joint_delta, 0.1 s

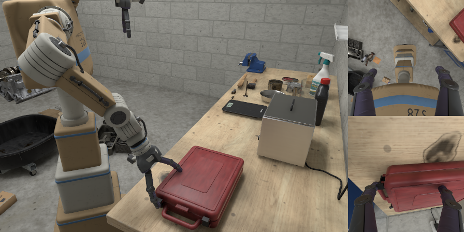R joints 7 87 -55 101 -16 -26 47, 304 -596 53, 43 -24 -87, 71 69 17, 126, tips 0 -68 148, 0 80 144. L joints 154 -15 -115 84 -44 65 -66, 280 -34 445, 0 0 -100, 0 -100 0, 126, tips 0 75 146, 0 -74 147. Torso joints 690. Camera 149 -1197 609, 25 86 -44, 96 -29 -1

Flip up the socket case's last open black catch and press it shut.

R520469512491435459487490t500521504i500454509 L501499498497500502498500
